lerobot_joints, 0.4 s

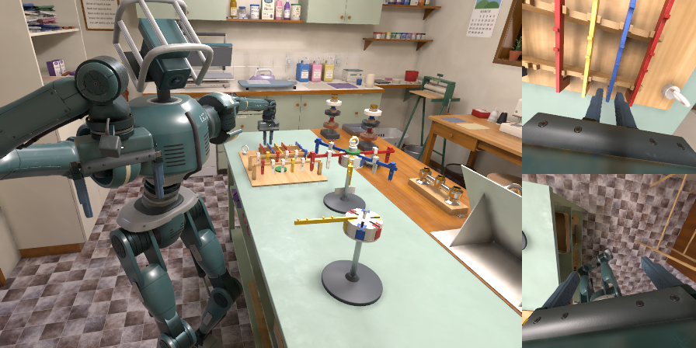R joints 144 70 -107 110 -60 116 -116, 331 -344 1218, -1 0 -100, -35 -94 0, 110. L joints 97 129 -106 46 -86 80 -126, -111 777 904, 1 0 -100, -68 -74 0, 22. Torso joints 418. Base. Camera 804 -609 1511, -51 74 -44, 82 58 3
{"right_j1.pos": 144.0, "right_j2.pos": 70.5, "right_j3.pos": -107.1, "right_j4.pos": 109.7, "right_j5.pos": -60.3, "right_j6.pos": 115.8, "right_j7.pos": -116.0, "right_grip.pos": 100, "left_j1.pos": 97.1, "left_j2.pos": 129.1, "left_j3.pos": -105.9, "left_j4.pos": 45.9, "left_j5.pos": -85.6, "left_j6.pos": 79.5, "left_j7.pos": -125.7, "left_grip.pos": 20, "t1.pos": 417.9, "forward.pos": 0.0, "left.pos": 0.0, "turn_left.pos": 0.0}

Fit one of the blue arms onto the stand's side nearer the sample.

{"right_j1.pos": 144.0, "right_j2.pos": 70.5, "right_j3.pos": -107.1, "right_j4.pos": 109.7, "right_j5.pos": -60.3, "right_j6.pos": 115.8, "right_j7.pos": -116.0, "right_grip.pos": 100, "left_j1.pos": 97.1, "left_j2.pos": 129.1, "left_j3.pos": -105.9, "left_j4.pos": 46.2, "left_j5.pos": -85.6, "left_j6.pos": 79.5, "left_j7.pos": -125.5, "left_grip.pos": 0, "t1.pos": 417.9, "forward.pos": -0.1, "left.pos": 0.1, "turn_left.pos": 0.0}
